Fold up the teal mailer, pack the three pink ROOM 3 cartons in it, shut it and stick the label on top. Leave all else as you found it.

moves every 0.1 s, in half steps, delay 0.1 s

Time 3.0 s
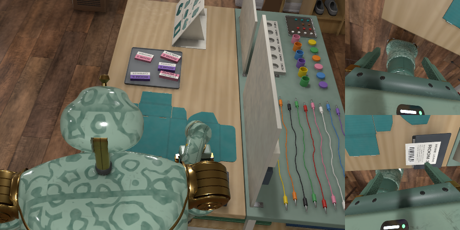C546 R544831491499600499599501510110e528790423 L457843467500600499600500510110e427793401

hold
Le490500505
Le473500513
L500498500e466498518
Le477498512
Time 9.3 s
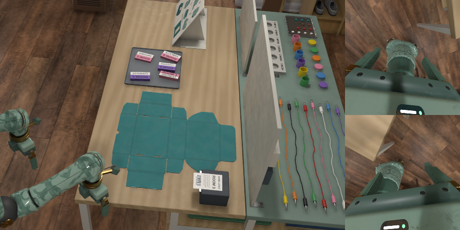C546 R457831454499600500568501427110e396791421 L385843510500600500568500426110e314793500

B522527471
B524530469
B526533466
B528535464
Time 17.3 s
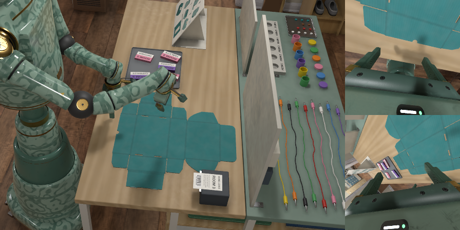C546 R519797556512587548467549419110e446755500 L463843584499600500492500400110e407793629

R492496421458476503500e514472496
R494492428465478504500e513474498
R495490435469480505500e511478499
R497488442473484503500
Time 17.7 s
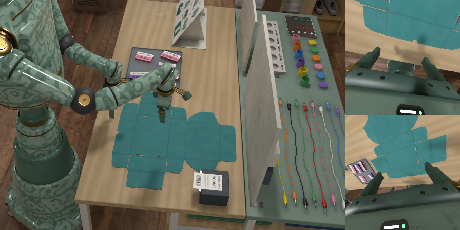C546 R518797538503598520484520403110e450748499 L463843584499600500492500400110e407793629

R498488453477488502500
R497490463482492503500
R497492476487494502500
R499494486493496502500
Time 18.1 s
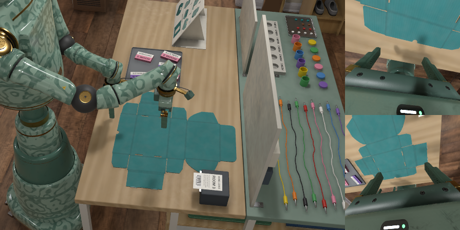C546 R518795530501600507491507401110e451745498 L463843584499600500492500400110e407793629

hold
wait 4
R499498502
hold
hold
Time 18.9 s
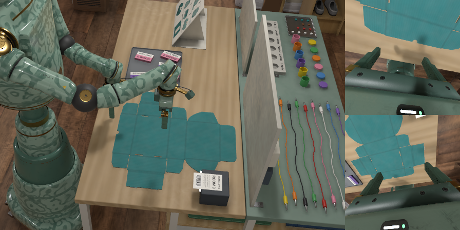C546 R518794529501600505492505400110e451745498 L463843584499600500492500400110e407793629

hold
L503498500
L513496498500504500500e516494503
L528490498500506500500e537488509
L547484498499510502500e556482512
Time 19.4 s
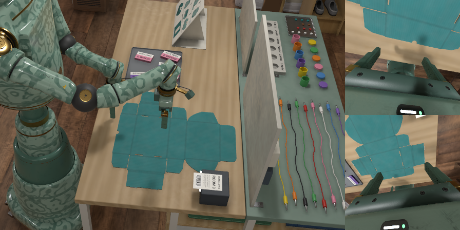C546 R518794529501600505492505400110e451745498 L466842583499600500490500401110e411792630

L562478501499512502500e575474515
L577470506499512502500e586464520
L590458515500510500500e598450522
L600446526502508501500e602436525
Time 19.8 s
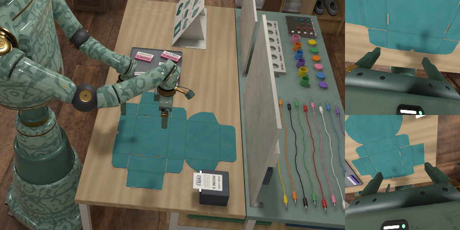C546 R518794529501600505492505400110e451745498 L479837584498600500482499402110e424787632

L603432537e601424527
L605420544499498502500e593416528
L604410548497494500500e585408527
L596404551497492500500e573408526
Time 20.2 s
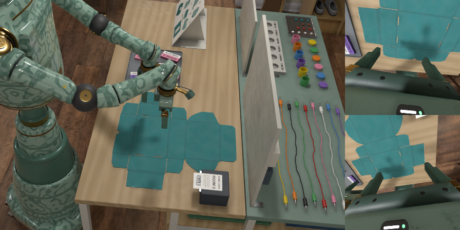C546 R518794529501600505492505400110e451745498 L502822593497600500481500402110e445771638

L586402551496490499500e560410526
L571406546494488498500e547418522
L557418539494490498500e532432518
L540436530495492496500e522450514
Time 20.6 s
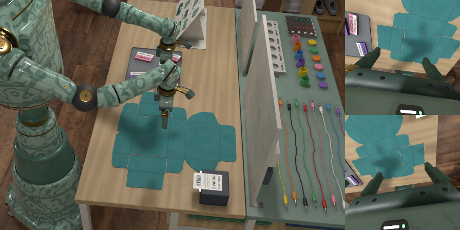C546 R518794529501600505492505400110e451745498 L519802603498600497489497401110e458752643

L525458517497494497500e513468509
L511482509
L502496501
hold
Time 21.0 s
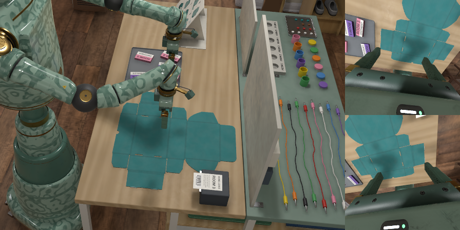C546 R518794529500600505492505400110e451745498 L524795607499600495492495400110e461745645

hold
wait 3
L497498500
hold
hold
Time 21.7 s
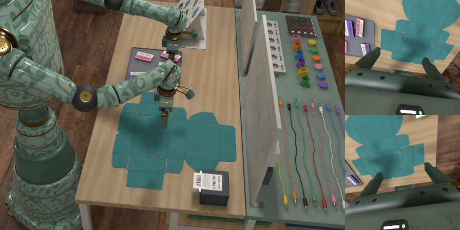C546 R518794529500600505492505400110e451745498 L524795607499600495492495400110e461745645

hold
R499502502 L498502499
R499510502e500514503 L498512499e500512500
R498522499e502528501 L499522502e502526501
R498534499e501540498 L499534502e502538504
R500542500e503544497 L500540500e503542503
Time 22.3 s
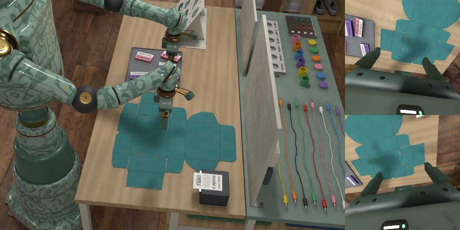C546 R518798529500600505492506400110e451750498 L524798607499600495492495400110e461750645

R500550500e503546497 L500550500e503546503
R498548499e503546497 L500548500e505546504
R498542499e504544495 L500542500e503544505
R499538502500500500500e504542495 L500538500e505542507
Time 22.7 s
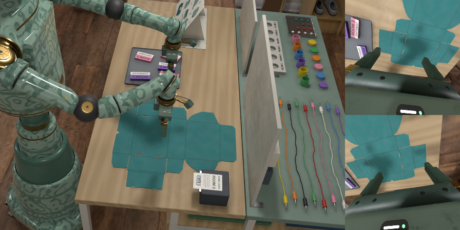C546 R518807529500600505492505400110e451758497 L524808607499600495492495400110e462757646

R499536502e505542494 L499536502e505542507
R500538500e505542494 L499538502e505542507
R498538499e505542494 L498538499e505542507
R498538499e505542491 L498538499e506542505
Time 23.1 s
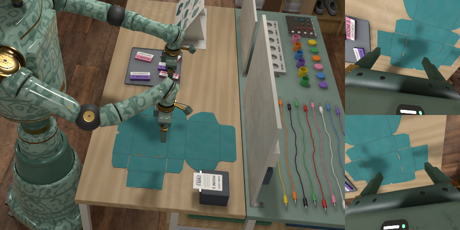C546 R518817529500600505492505400110e452769496 L524817607499600495492495400110e463769648

R500536500e505540491 L500536500e508540507
R499536502e507542492 L499536502e506540508
R499538502e507542492 L499538502e506540508
R500540500e507542492 L500540500e506540508
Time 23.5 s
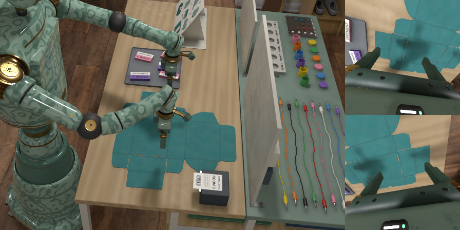C546 R518825529500600505492505400110e453778494 L524826607499600495492495400110e464777649

R498538499e506542490 L498538499e509540508
R498538499e506542490 L498538499e508542509
R500536500e508540488 L500536500e508540509
R499538502e509540489 L499538502e509540511
